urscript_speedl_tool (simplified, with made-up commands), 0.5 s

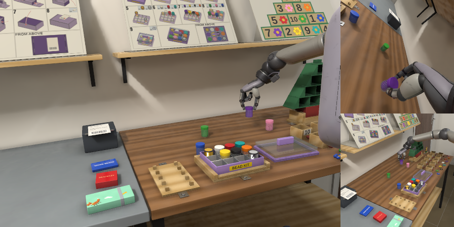R 293 268 1019, 0 100 0, -93 0 38, 15, tips 12 19 104, 13 57 106, 5 37 54, -9 35 49. Base. Camera 367, -2 26 97, 100 7 0

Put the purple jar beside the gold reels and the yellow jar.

speedl(in_tool([0.121, 0.027, -0.011, -0.01, 0.00, -0.62]), a=5)
rq_move(254)
set_thumb([0.000, 0.000, 0.000])
set_index([0.000, 0.000, 0.000])
set_middle([0.000, 0.000, 0.000])
set_ring([0.000, 0.000, 0.000])
set_base([0.000, 0.000, 0.000])
